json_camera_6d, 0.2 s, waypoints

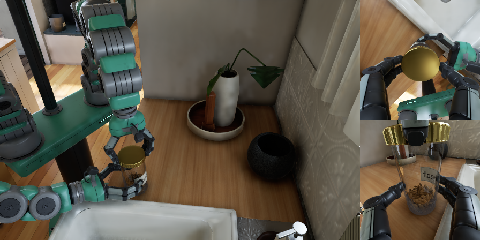R -143 169 808, 86 -18 48, 50 54 -68, 62, tips 0 -39 145, 12 40 147, -12 40 147. L -136 97 756, 0 79 61, -87 30 -39, 69, tips 0 46 145, 12 -41 147, -12 -41 147. Camera 1600, 1 -79 -62
{"right": {"position": [-0.143, 0.169, 0.808], "rotation": [0.134, -0.824, -0.551, 0.496, 0.537, -0.682], "gripper": 0.062, "thumb": [0.000, -0.039, 0.145], "index": [0.012, 0.040, 0.147], "middle": [-0.012, 0.040, 0.147]}, "left": {"position": [-0.136, 0.097, 0.756], "rotation": [0.495, 0.535, -0.685, -0.869, 0.302, -0.392], "gripper": 0.069, "thumb": [0.000, 0.046, 0.145], "index": [0.012, -0.041, 0.147], "middle": [-0.012, -0.041, 0.147]}}

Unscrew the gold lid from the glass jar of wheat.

{"right": {"position": [-0.143, 0.169, 0.808], "rotation": [0.138, -0.821, -0.554, 0.495, 0.542, -0.679], "gripper": 0.048, "thumb": [0.000, -0.002, 0.133], "index": [0.012, 0.010, 0.140], "middle": [-0.012, 0.009, 0.140]}, "left": {"position": [-0.137, 0.091, 0.752], "rotation": [0.659, 0.467, -0.590, -0.752, 0.401, -0.523], "gripper": 0.055, "thumb": [0.000, 0.008, 0.136], "index": [0.012, -0.009, 0.140], "middle": [-0.012, -0.010, 0.140]}}
